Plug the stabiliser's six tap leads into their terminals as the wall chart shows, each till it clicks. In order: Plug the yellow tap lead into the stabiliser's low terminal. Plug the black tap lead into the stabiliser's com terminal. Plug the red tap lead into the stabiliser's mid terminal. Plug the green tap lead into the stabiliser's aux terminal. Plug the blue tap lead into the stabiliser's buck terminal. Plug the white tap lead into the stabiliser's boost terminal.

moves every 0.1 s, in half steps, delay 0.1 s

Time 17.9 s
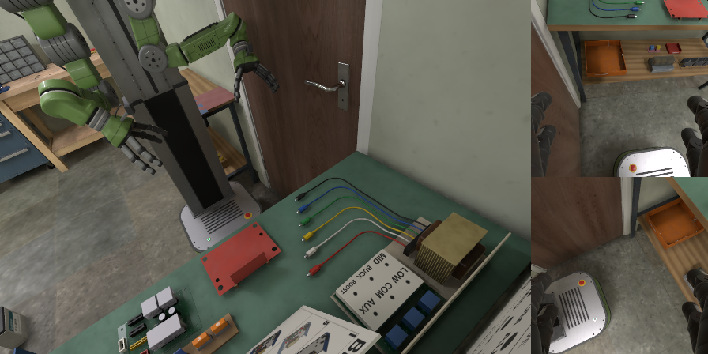C542 R397597402554583512516504401126t518426647i518574647m482574647r482426647e335570461 L471596469519573434409488460126t518574647i518426647m482426647r482574647e384556492

hold
B504500496
B513502487
R502500499 B525503476
B537504464
B547504455
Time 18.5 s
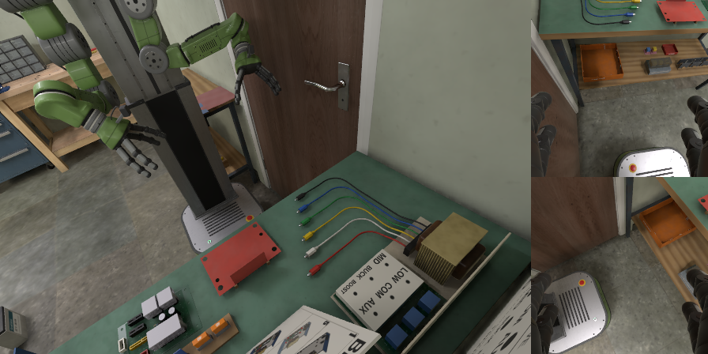C542 R396596396555583509511503401126t518426647i518574647m482574647r482426647e337570458 L473596460516572433407489465126t518574647i518426647m482426647r482574647e388556488

B552505450
B554505448
B552505449
L494496506 B548504453
B540504461
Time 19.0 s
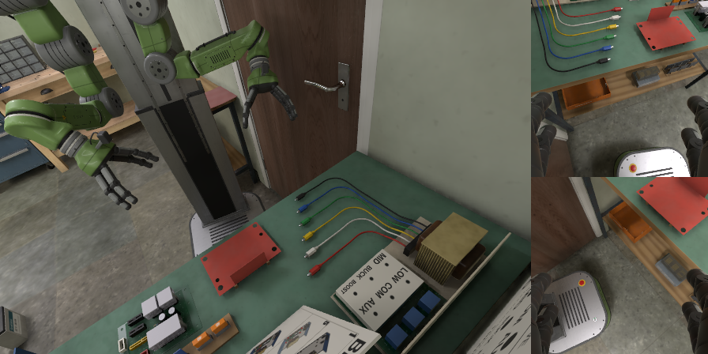C542 R394597368555583499492504400126t518426647i518574647m482574647r482426647e347570443 L482597416503573432402488483126t518574647i518426647m482426647r482574647e402556462

B529503471
B517502483
hold
hold
hold
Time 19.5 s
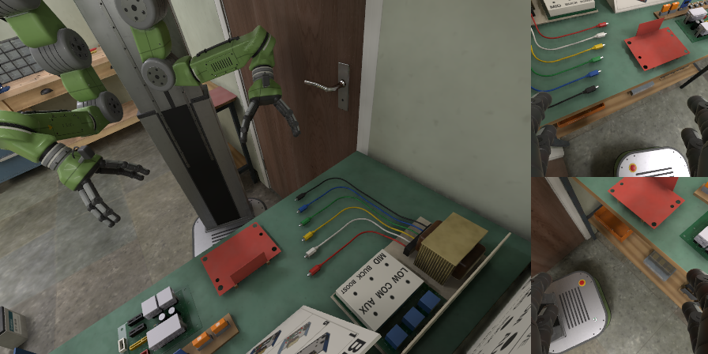C542 R391597358555583495485504401126t518426647i518574647m482574647r482426647e351570435 L482597399498573432401488491126t518574647i518426647m482426647r482574647e407555448

hold
hold
hold
hold
hold
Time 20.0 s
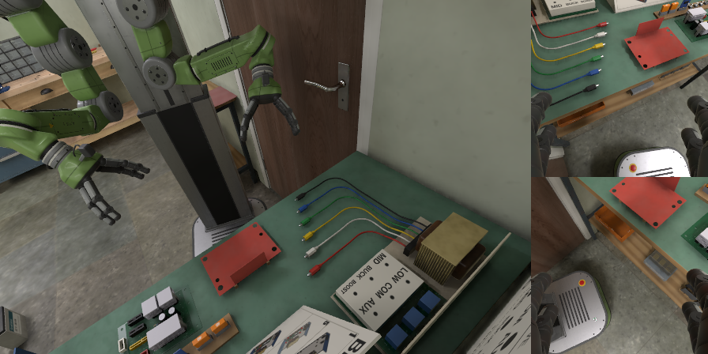C542 R391597359555583495485504401126t518426647i518574647m482574647r482426647e351570434 L482596400498573431401488491126t518574647i518426647m482426647r482574647e407556449

hold
hold
hold
L504496495498500499500
L509492484492500497500
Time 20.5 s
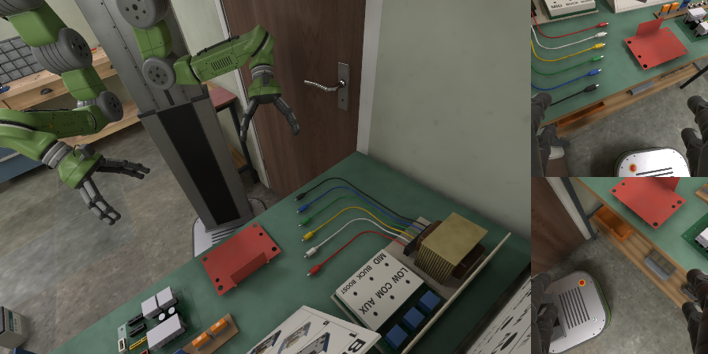C542 R391597359555583495485504401126t518426647i518574647m482574647r482426647e351570434 L482596400498573431401488491126t518574647i518426647m482426647r482574647e407556449

L515486474486500495500
L520478463480498493500
L528468453474498491500
L534460445471496488500
L537450438467494488500
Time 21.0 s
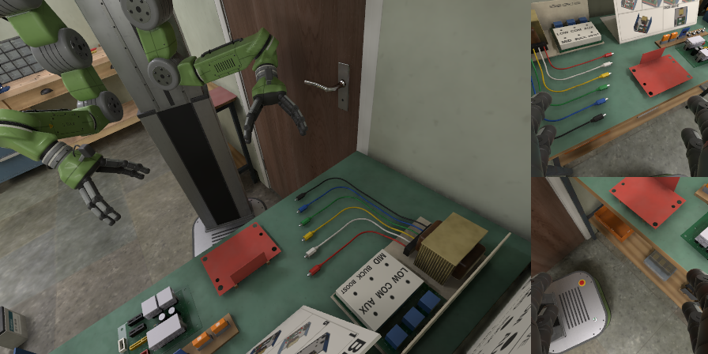C542 R391597359555583495485504401126t518426647i518574647m482574647r482426647e351570434 L488590389503560420401493491126t518574647i518426647m482426647r482574647e410557451

L540442433460492487500
L545434434457490488500
L546426435455488486500
L550420437453486490500
L553420442453482492500
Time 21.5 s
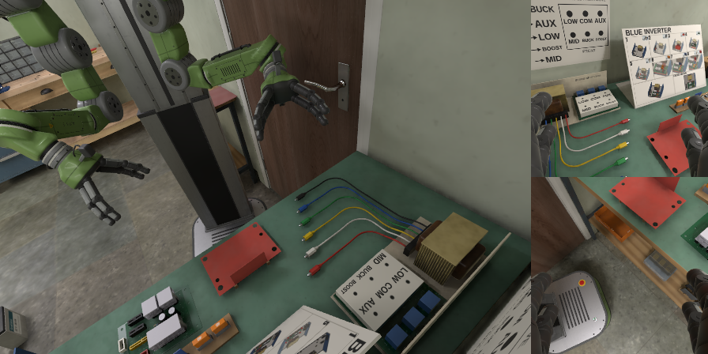C542 R391597359555583495485504401126t518426647i518574647m482574647r482426647e351570434 L499572370515526405401499484126t518574647i518426647m482426647r482574647e417561456

L556422449454478495500
L555428456456474499500
L558436463458472503500
L558448469461470508500
L558462473468470513500e538506499
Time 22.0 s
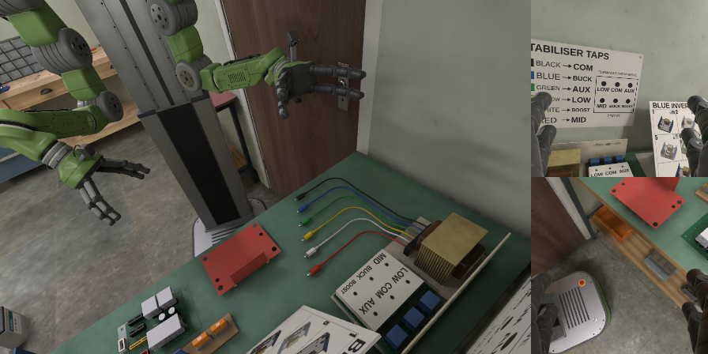C542 R391597359555583495485504401126t518426647i518574647m482574647r482426647e351570434 L515552357536488407407489466126t518574647i518426647m482426647r482574647e428565458

L552480477474470518500e536504495
L548494479477470520500e535508494
L542510481483470522500
L534522481490472527500
L526530482494474528500
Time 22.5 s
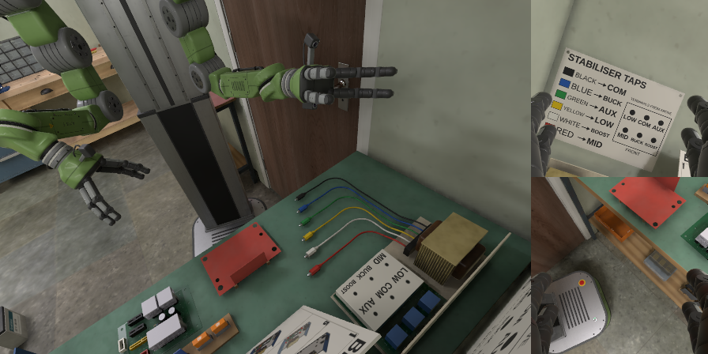C542 R391597359555583495485504401126t518426647i518574647m482574647r482426647e351570434 L528549352559479422421466449126t518574647i518426647m482426647r482574647e438568456

L518536483498478526500e524504485
L510542483501482526500e520508483
L503544482502484524500e516504485
L498538486504488521500e514500485
L496534489504490518500e510500490
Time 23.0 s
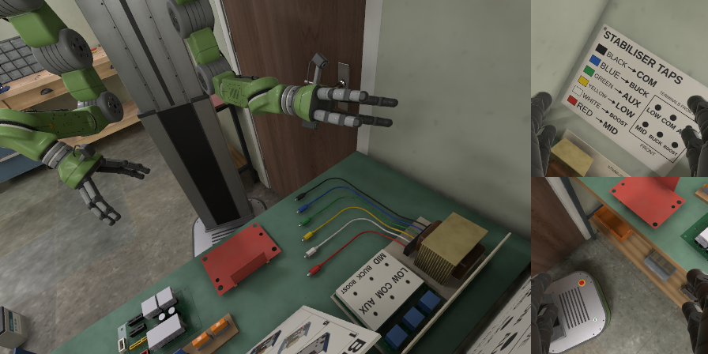C542 R391597359555583495485504401126t518426647i518574647m482574647r482426647e351571434 L533560346577496437444448435126t518574647i518426647m482426647r482574647e444569452

L494528491504494515500e507500490
L495518494503496510500e505500494
L496510499e502500497
L497502500500500503500e501500498
Le500500500
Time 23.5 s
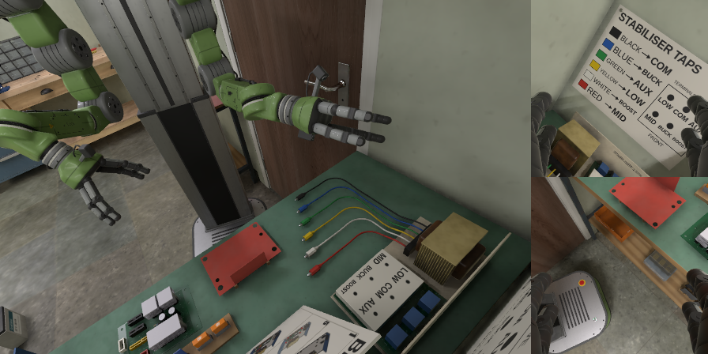C542 R391597359555583495485504401126t518426647i518574647m482574647r482426647e351571434 L532567344580504440452445432126t518574647i518426647m482426647r482574647e446569449

hold
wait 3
L498498503
hold
L499498504
hold
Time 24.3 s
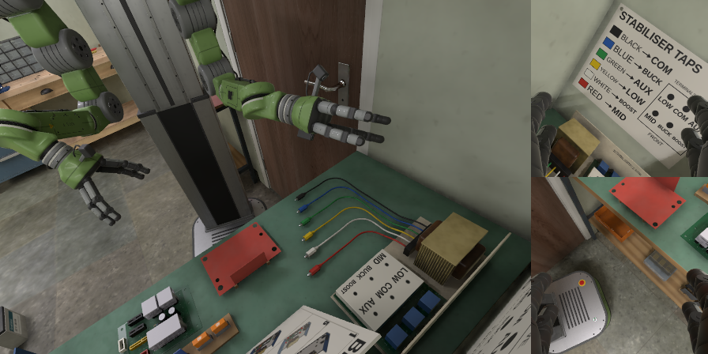C542 R391597359555583495485504401126t518426647i518574647m482574647r482426647e351571434 L532567344580505440452445432126t518574647i518426647m482426647r482574647e445569450

hold
L499498502
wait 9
L499498502501498498500
L502496501504496498500
L503490500510494500500
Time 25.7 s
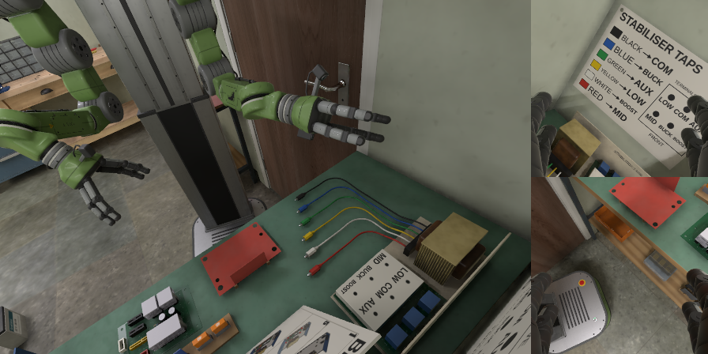C542 R391597359555583495485504401126t518426647i518574647m482574647r482426647e351571434 L532566344580505441453446431126t518574647i518426647m482426647r482574647e445569450

L504486501514490501500
L503484500520486503500
L498480499526484505500e514482471
Re500492503 L490480497533484510500e515472466
Re500500500 L478480496538488513500e513466462
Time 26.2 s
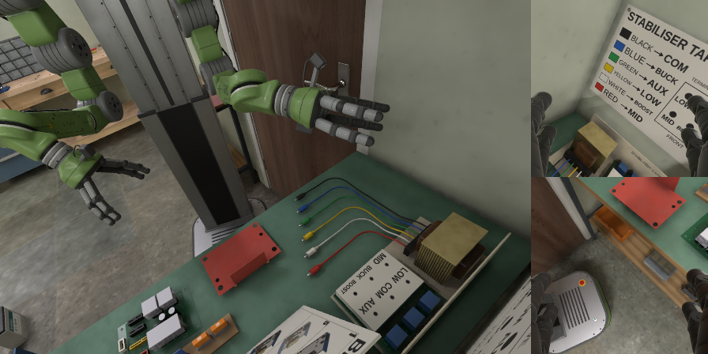C542 R391597359555583495485504401126t518426647i518574647m482574647r482426647e351570434 L533563344586517452462459417126t518574647i518426647m482426647r482574647e448567445

Re501506498 L465480496540492517500e510466463
Re501506498 L452478497539498522500e509460462
Re501506498 L441480496538504526500e506456465
Re501506498 L431480496537508528500e504456468
Re502504497 L426478495534512528500e502456471
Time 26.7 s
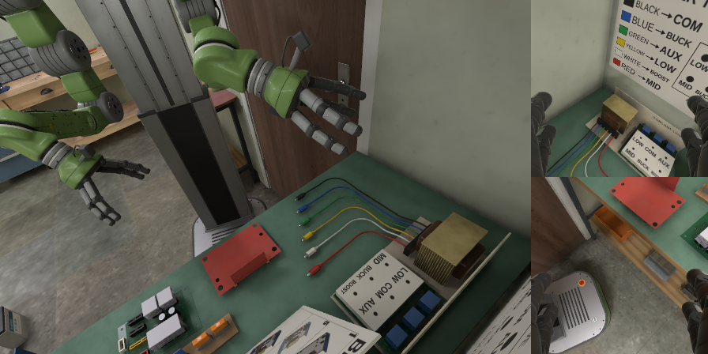C542 R391597359555583495485504401126t518426647i518574647m482574647r482426647e351571434 L521559343581547466469486406126t518574647i518426647m482426647r482574647e451557435

Re500494500 L430480497528514526500e501458476
L437482498522514521500
L448484499515514516500
L467490500510510513500
L486494502
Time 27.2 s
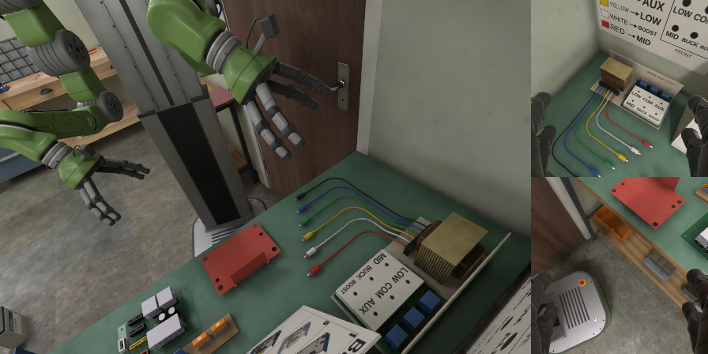C542 R391597359555583495485504401126t518426647i518574647m482574647r482426647e351570434 L503555342567568469458500409126t518574647i518426647m482426647r482574647e450547430

hold
hold
hold
hold
R499504502 L499504502
R499514502e500516500 L499514502e500516500
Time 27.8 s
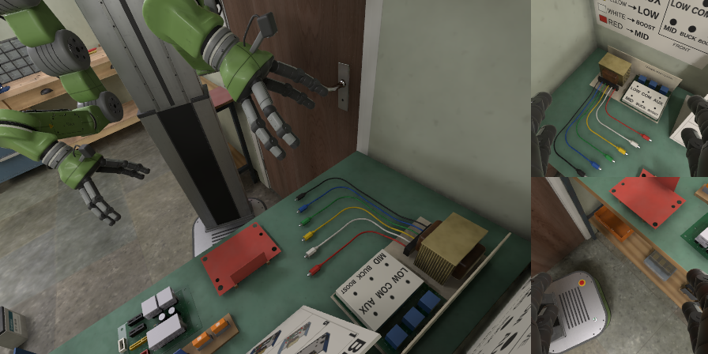C542 R391597359555583495485504401126t518426647i518574647m482574647r482426647e351570434 L503555342565569470458500409126t518574647i518426647m482426647r482574647e450546429

R500528503e501534498 L499528502e500532500
R500542503e500544500 L500542503e500544500
R500552500e500542503 L500552503e500548503
R499550502e500540503 L500550503e500546503
R499542504e500540503 L499542502e499540502
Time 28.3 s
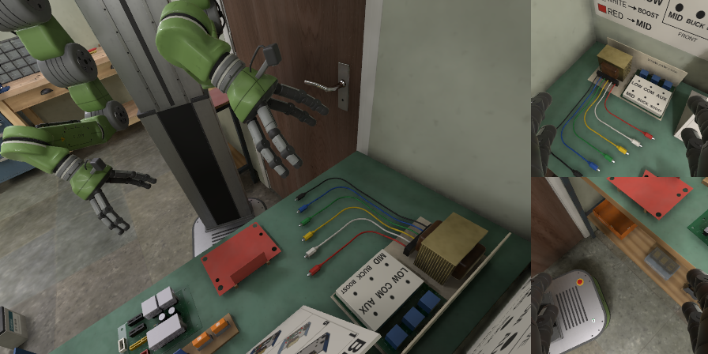C542 R391606358555583495485504401126t518426647i518574647m482574647r482426647e351579434 L503564342565569470458500409126t518574647i518426647m482426647r482574647e450555430

R500538503e500542500 L498538503e500540500
R499540502e501542498 L499540504e500542500
R499542502e500542500 L500540503e501542498
R499542502e500542500 L500540500e501542498
R500540503e500542500 L499538502e501540498
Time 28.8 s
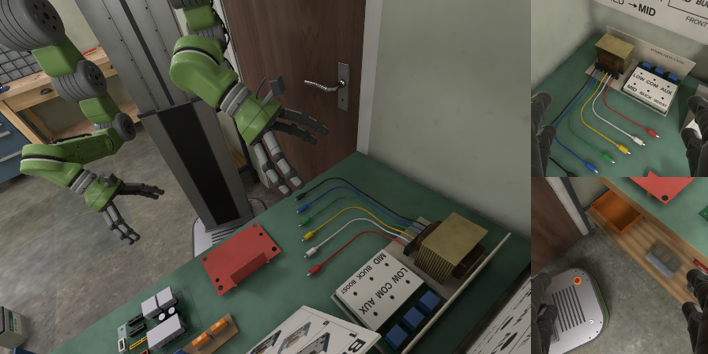C542 R391619359555583495485504401126t518426647i518574647m482574647r482426647e351590435 L503577342565569470458500409126t518574647i518426647m482426647r482574647e450566430

R499534502e500542497 L499534502e501540498
R499524502e501540496 L500524503e501534496
L500510503
hold
hold
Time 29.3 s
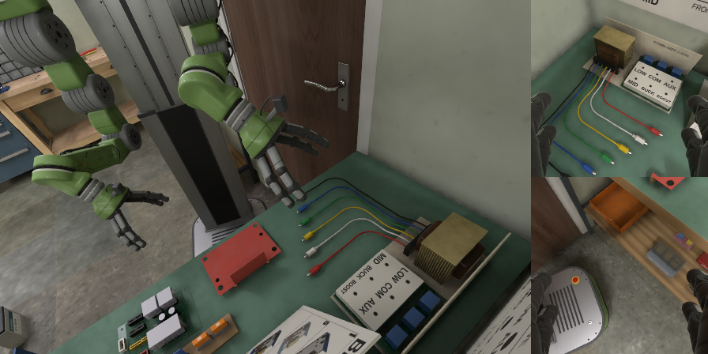C542 R391626359555583495485504401126t518426647i518574647m482574647r482426647e351600434 L503583342565569470458500409126t518574647i518426647m482426647r482574647e450575429

hold
hold
L502510501501492506500t500497500i500503500m500503500r500497500
L503522502503484512500t500492500i500508500m500508500r500492500
L504532501505478516500t500488500i500512500m500512500r500488500
L507540500506472519500t500490500i500511500m500511500r500489500
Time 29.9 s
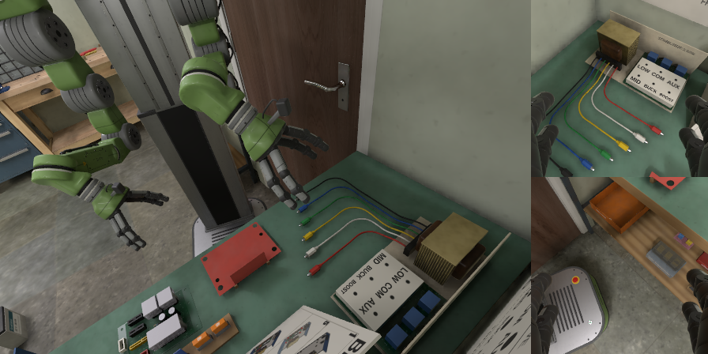C542 R391626359555583495485504401126t518426647i518574647m482574647r482426647e351599434 L503586343564573474463499407125t518570647i518430647m482430647r482570647e451574427

L506542502503470522500t500492500i500511500m500511500r500489500
L506542502503470522500t500494500i500511500m500511500r500489500
R500500503 L506542505502470524500t500495500i500511500m500511500r500489500
L505540504500470523500t500494500i500511500m500511500r500489500
L504540505499470522500t500493500i500511496m500511496r500489496
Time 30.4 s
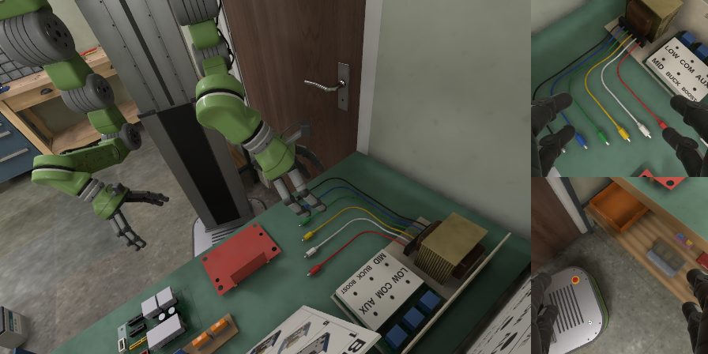C542 R391626359555583495485504401126t518426647i518574647m482574647r482426647e351599434 L505598343552585494490499401093t518556647i518448647m482448647r482552647e455572417

L504540505496472522500t500492499i500511491m500511491r500489491
L504540505495472524500t500492500i500512486m500512486r500488486
L504538505493470522500t500491496i500511488m500511488r500489488
L502538504494470521500t500491492i500511492m500511492r500489492
L501538506493470520500t500491489i500510497m500510497r500490497
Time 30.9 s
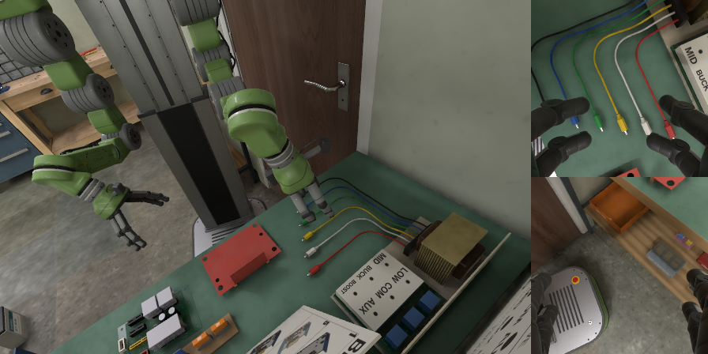C542 R391626359555583495485504401126t518426647i518574647m482574647r482426647e351599434 L505609344535594503516497401065t518546646i518465636m482465636r482535636e459572412

L501538506490470520500t500488488i500510499m500510499r500490499
L500538507487470520500t500490492i500505500m500505500r500495500
L500538507488470519500t500492496i500505500m500505500r500495500
L498536506488472519500t500494499i500504500m500504500r500496500
L498530503490480513500t500495500
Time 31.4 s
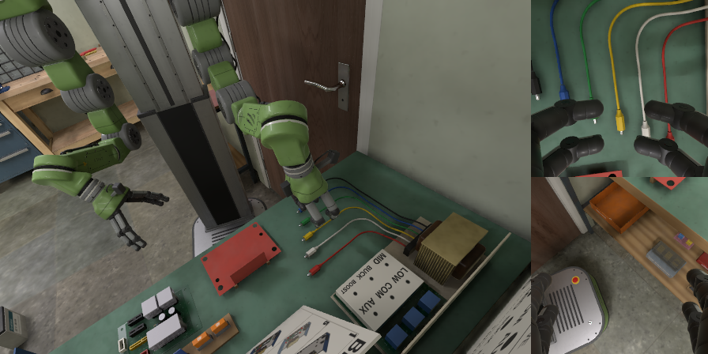C542 R391626359555583495485504401126t518426647i518574647m482574647r482426647e351599434 L505620345516599503544495410035t518529631i518478631m482478631r482522631e464575412

L498526503492488507500t500493500
L498514503496494502500t500494500
Lt500499499i500502499m500502499r500498499
Lt500497497i500506497m500506497r500494497
Lt500500499i500501499m500501499r500499499
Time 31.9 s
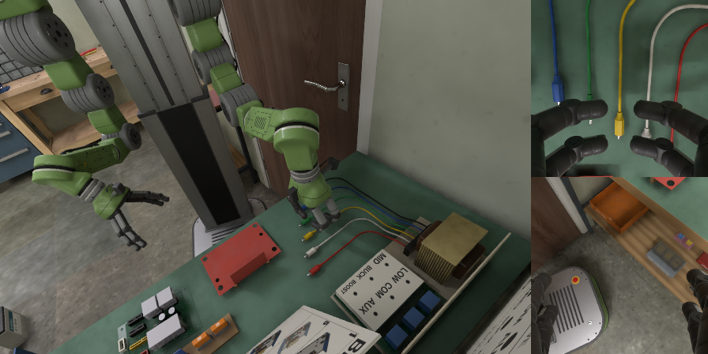C542 R391626359555583495485504401126t518426647i518574647m482574647r482426647e351599434 L504626345507600498557494418022t518519631i518482631m482482631r482518631e465579413

L500500500t500497501i500501501m500501501r500499501
L500508497t500496502i500501502m500501502r500499502
L496518495t500495501i500502501m500502501r500498501
L495528494500502500500t500498499i500503499m500503499r500497499
L496532495t500495497i500509496m500509496r500491496
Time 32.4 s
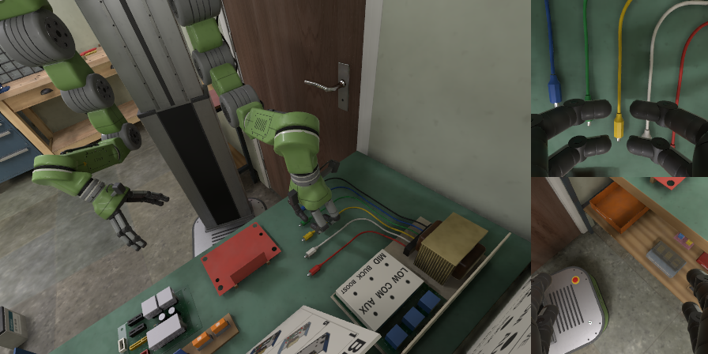C542 R391626359555583495485504401126t518426647i518574647m482574647r482426647e351599434 L504629345507600499556495418014t518515631i518486631m482486631r482514631e465579413

L497534498t500499499i500502499m500502499r500498499
L499534502t500497499i500504498m500504498r500496498
L499524502t500501501i500496502m500496502r500504502
L499512502t500501501
Lm500496503r500504503
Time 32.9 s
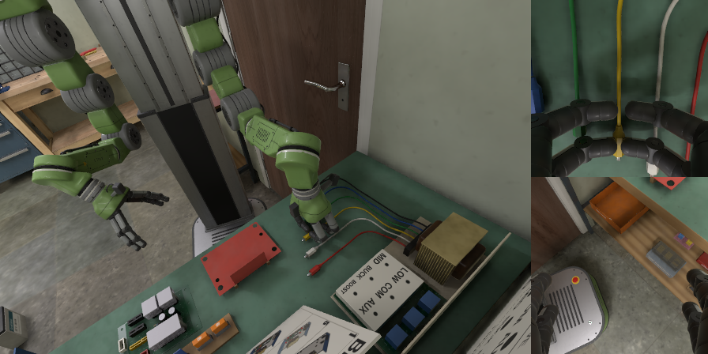C542 R391626359555583495485504401126t518426647i518574647m482574647r482426647e351599434 L504637344507600499556495417006t518512629i518490628m482491628r482510628e464582413

L499506502m500496503
L498502503500500500500m500499501
L497500508m500499501
hold
hold
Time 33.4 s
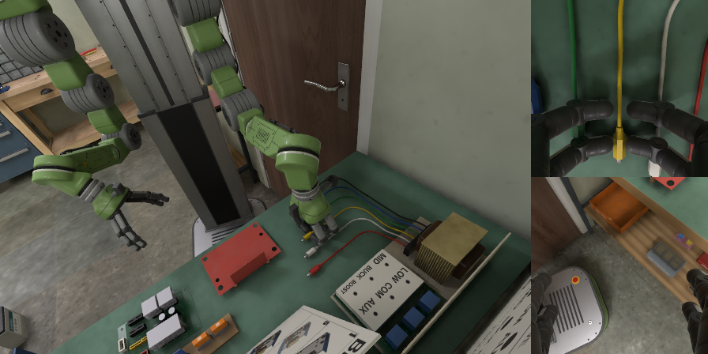C542 R391626359555583495485504401126t518426647i518574647m482574647r482426647e351599434 L503638344507600499556495417010t518513630i518487630m482487630r482513631e464582413

hold
hold
L499504502t500496500i500503500m500503500r500496499
L499506502t500495500i500504500m500505500r500494499
Li500504500m500502500r500497499
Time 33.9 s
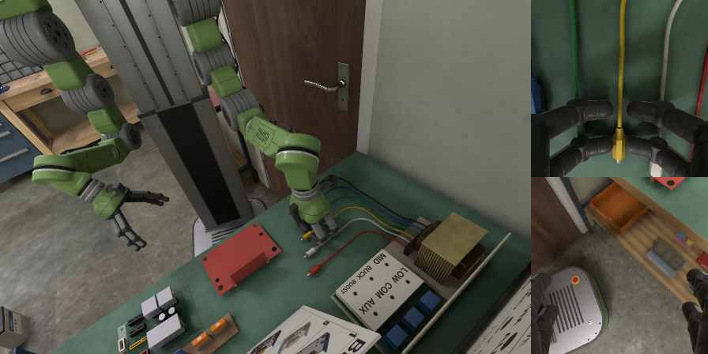C542 R391626359555583495485504401126t518426647i518574647m482574647r482426647e351599434 L503638344507600499556495417009t518512630i518488630m482488630r482513631e464582413

L499506504t500496500i500504500m500499500r500500499
Li500504501
Lt500497500i500504500
Lt500500499i500503498m500504498r500497499
Lt500494495i500511492m500513493r500487494
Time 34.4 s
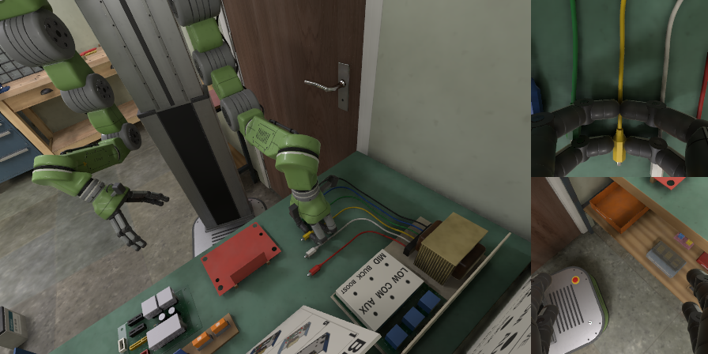C542 R391626359555583495485504401126t518426647i518574647m482574647r482426647e351599434 L503639344507600498556495417000t518507631i518493631m482487630r482513630e464582414

Lt500487490i500521484m500523485r500478486
Lt500482486i500526477m500527479r500472479
L499500502
Li500525479m500528479
L499496502t500485488
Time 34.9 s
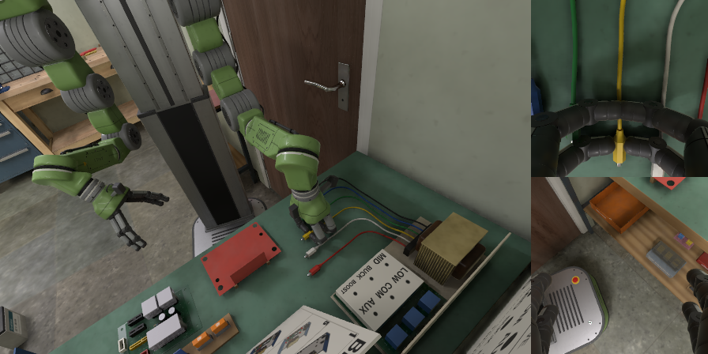C542 R391626359555583495485504401126t518426647i518574647m482574647r482426647e351599434 L503639344507600499556495417000t518504629i518496629m482489630r482512630e464583414

L499476502
L500450500501502498500t500484488r500471479
L504430495507514490500i500524480
L499498502500500500500
hold
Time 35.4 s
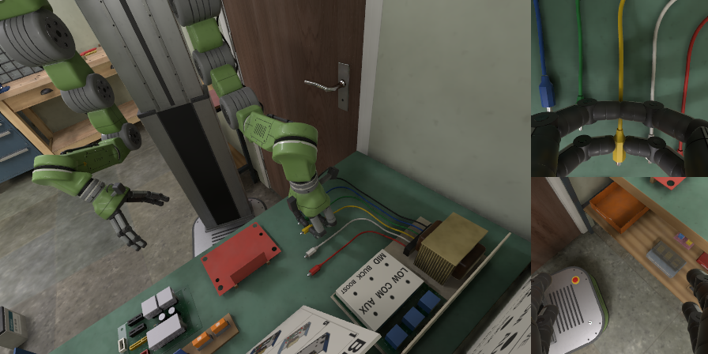C542 R391626359555583495485504401126t518426647i518574647m482574647r482426647e351599434 L504632344508600499554495416000t518505629i518496629m482489630r482512630e464579412

Lr500472478
hold
hold
L500498500501502498500
L514488491504508491500
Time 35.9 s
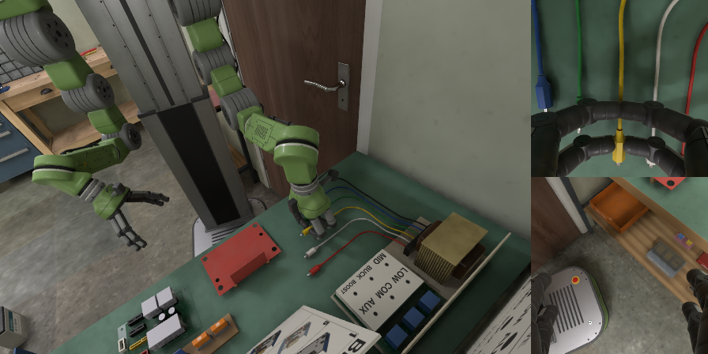C542 R391626359555583495485504401126t518426647i518574647m482574647r482426647e351599434 L504634344507600499555495417000t518505629i518496629m482489630r482511630e464581413

L530476477510516483500
L544468465515524474500
L551462458518530466500
L551462456519532462500
L550462457516532459500
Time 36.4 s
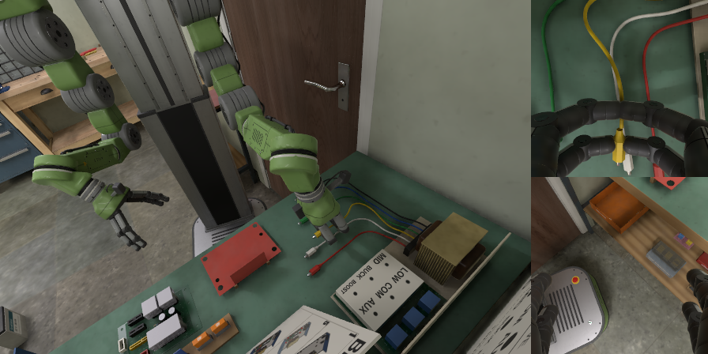C542 R391626359555583495485504401126t518426647i518574647m482574647r482426647e351599434 L513628337526596506539495408000t518505629i518496629m482489630r482511630e466575404

L546466459513532460500
L543470462510534460500
L540474463507534458500
L539478464504534455500
L536478465501534456500
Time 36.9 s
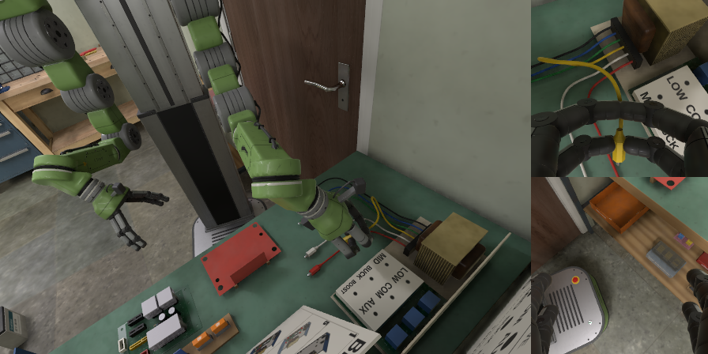C542 R391626359555583495485504401126t518426647i518574647m482574647r482426647e351599434 L525620327558582505512498401000t518505629i518496629m482489630r482511630e464573397

L532482467500532457500
L530488470495532456500
L529490472492534457500
L525492474490534457500m500528478
L524496475487534458500
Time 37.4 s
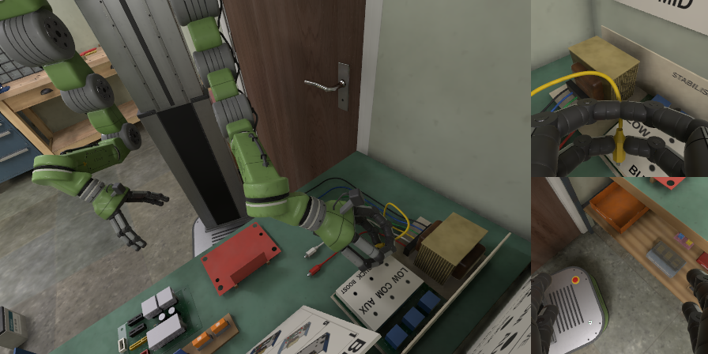C542 R391626359555583495485504401126t518426647i518574647m482574647r482426647e351599434 L535614316583553483481499402000t518505629i518496629m482489630r482511630e461580401

L521500478486534459500
L519502482483534460500
L516506482480534460500
L513510482479532464500
L513516482484524475500
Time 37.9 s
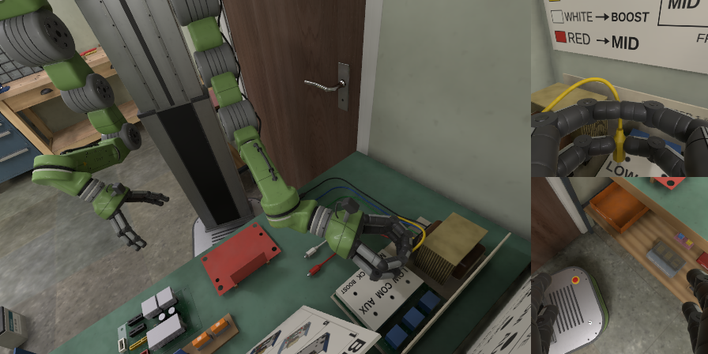C542 R391626359555583495485504401126t518426647i518574647m482574647r482426647e351599434 L542612307586512450450500414000t518505629i518496629m482490630r482511630e462588409

L513518482491516486500
L507510490495508494500
hold
hold
hold
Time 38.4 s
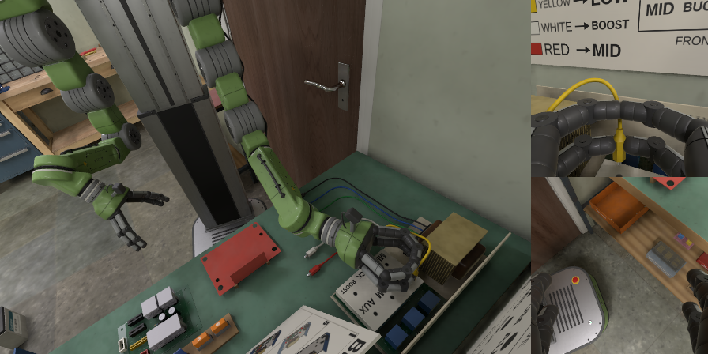C542 R391626358555583495485504401126t518426647i518574647m482574647r482426647e351599434 L545615303579497439439500420000t518505629i518496629m482490630r482511630e465588406

hold
hold
L500500500
L498506499
L498510499
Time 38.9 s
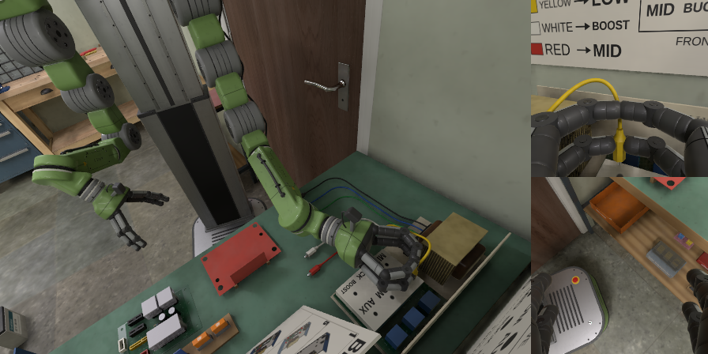C542 R391626359555583495485504401126t518426647i518574647m482574647r482426647e351599434 L545615303579497439439500421000t518505629i518496629m482490630r482511630e465588406

L497512500
L499510502
L499512502
L499512502
L500514503
